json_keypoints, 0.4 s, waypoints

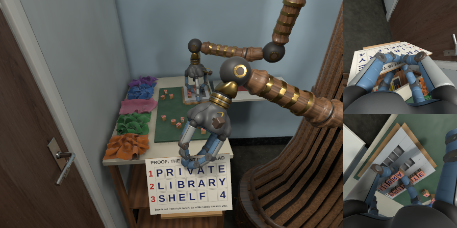R 538 -392 839, 0 1 -100, 100 5 0, 19, tips 0 -20 178, 136 0 165, 0 19 178, -136 0 165. L 587 402 1028, 48 43 -76, 58 49 65, 4, tips 0 12 176, 11 0 175, 0 -12 176, -11 -1 176. Base. Camera 575 835 1484, 9 -83 -55, -100 -6 -8
{"right": {"points": [538.0, -393.1, 958.9, 518.0, -393.3, 839.0, 557.2, -391.2, 838.9], "thumb": [0.0, -20.0, 178.5], "index": [136.3, 0.0, 165.1], "middle": [-0.2, 18.8, 178.4], "ring": [-136.4, 0.0, 165.3]}, "left": {"points": [529.8, 350.2, 1119.6, 594.4, 408.2, 1035.9, 580.4, 396.5, 1020.4], "thumb": [0.0, 11.8, 175.6], "index": [11.0, 0.1, 175.4], "middle": [-0.3, -11.7, 175.6], "ring": [-10.9, -0.7, 175.6]}, "base": [0.0, 0.0, 0.000]}

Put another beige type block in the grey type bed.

{"right": {"points": [538.3, -394.4, 958.4, 516.8, -394.5, 838.4, 558.8, -392.3, 838.3], "thumb": [0.0, -21.0, 178.5], "index": [136.3, 0.0, 165.0], "middle": [-0.2, 20.0, 178.5], "ring": [-136.3, 0.0, 165.4]}, "left": {"points": [530.2, 350.9, 1120.8, 593.4, 407.0, 1035.1, 581.7, 397.1, 1022.3], "thumb": [-5.0, -9.1, 160.4], "index": [-23.0, -18.1, 145.4], "middle": [16.7, 26.3, 141.6], "ring": [23.1, 15.3, 146.6]}, "base": [-0.1, 0.5, 0.001]}
